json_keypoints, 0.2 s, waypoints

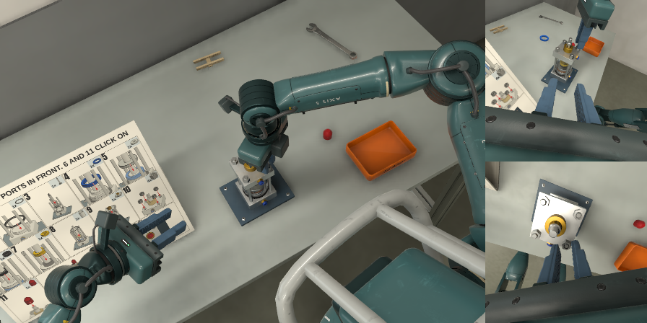R 466 -36 167, 0 0 -100, 55 -84 0, 18. L 422 180 223, 30 -83 -47, -94 -34 0, 28. Base. Camera 43 138 1019, 46 -14 -88, -47 -88 -11
{"right": {"points": [465.0, -36.0, 287.5, 455.0, -19.8, 167.5, 476.0, -51.8, 167.5]}, "left": {"points": [385.9, 279.5, 279.7, 399.3, 171.8, 223.0, 444.7, 188.3, 222.9]}, "base": [0.0, 0.0, 0.000]}

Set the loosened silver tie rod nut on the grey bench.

{"right": {"points": [464.5, -37.2, 287.5, 464.0, -16.9, 167.7, 466.9, -55.0, 167.3]}, "left": {"points": [386.0, 279.3, 280.0, 399.4, 171.7, 223.3, 444.8, 188.2, 223.2]}, "base": [0.0, 0.1, 0.000]}
